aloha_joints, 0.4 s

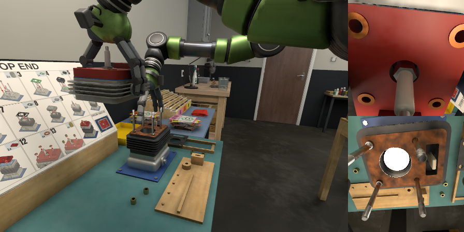R joints -10 15 77 40 -88 96, 547 -66 185, 0 0 -100, 8 -100 0, 126, tips 0 -80 143, 12 78 144, -12 79 144. L joints -12 2 115 -11 -77 -165, 519 151 305, 0 0 -100, 100 8 0, 105, tips 0 60 145, 12 -62 147, -12 -62 147. Torso joints 844. Base. Camera 252 468 354, 35 -90 -27, -93 -37 4
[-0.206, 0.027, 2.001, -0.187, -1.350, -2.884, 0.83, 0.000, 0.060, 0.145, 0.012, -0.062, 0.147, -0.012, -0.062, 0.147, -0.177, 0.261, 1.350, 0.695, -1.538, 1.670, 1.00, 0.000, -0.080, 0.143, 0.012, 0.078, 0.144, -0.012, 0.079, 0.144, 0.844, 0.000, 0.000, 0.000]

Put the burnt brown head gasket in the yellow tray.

[-0.207, 0.030, 2.009, -0.187, -1.360, -2.886, 0.72, 0.000, 0.011, 0.140, 0.012, -0.019, 0.145, -0.012, -0.019, 0.145, -0.185, 0.270, 1.261, 0.679, -1.470, 1.631, 1.00, 0.000, -0.080, 0.143, 0.012, 0.079, 0.144, -0.012, 0.079, 0.144, 0.845, 0.000, 0.000, 0.000]
